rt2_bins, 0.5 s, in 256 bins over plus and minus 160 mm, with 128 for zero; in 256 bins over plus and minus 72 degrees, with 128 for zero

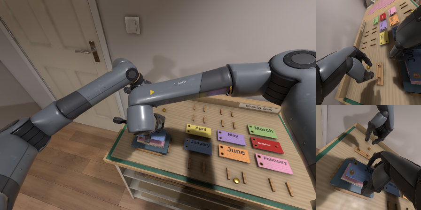R 464 35 86, -1 1 -100, 93 -36 -1, 31, tips 17 14 111, 27 78 112, 6 45 64, -14 43 57. L 602 43 122, 0 0 -100, -28 96 0, 7, tips 17 -29 123, 25 -63 125, 6 -44 75, -13 -40 67. Base. Camera 133 3 557, 73 2 -68, 3 -100 0

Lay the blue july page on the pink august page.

0 128 130 115 128 128 127 212 128 128 128 128 128 128 128 128 128 128 128 128 128 128 128 128 128 128 235 128 128 128 128 128 128 128 128 128 128 128 128 128 128 128
